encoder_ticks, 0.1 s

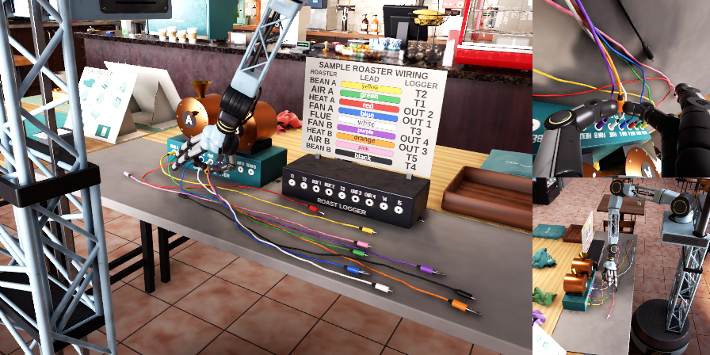R joints 20 85 24 109 -44 -10 -106, 544 181 74, 5 51 -86, -68 64 34, 6, tips 0 -17 159, 30 97 176, 0 12 161, -30 95 176. Torso joints 826. Base. Camera -430 -820 586, 73 58 -36, 62 -78 3
2274,3013,2317,3288,1548,1937,847,6,0,-17,159,30,97,176,0,12,161,-30,95,176,826,0,0,2048

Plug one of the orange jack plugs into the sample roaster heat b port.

2306,3019,2325,3308,1605,1883,907,0,0,-1,149,30,97,176,0,-13,145,-30,95,176,818,0,0,2048
